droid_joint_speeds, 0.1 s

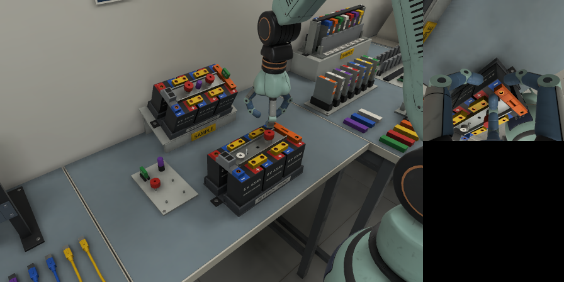R joints 18 18 116 3 40 144, 399 -130 115, 0 0 -100, -96 -28 0, 40, tips 0 -28 133, 25 14 132, -24 14 133. Torso joints 289. Base. Camera -11 444 584, 59 -52 -62, -67 -74 -1

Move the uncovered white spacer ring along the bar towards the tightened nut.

[0.01, -0.18, -0.05, -0.01, 0.22, 0.01, 0.72, 0.000, 0.000, 0.000, 0.000, 0.000, 0.000, 0.000, 0.000, 0.000, 0.000, 0.000, 0.000, 0.00]
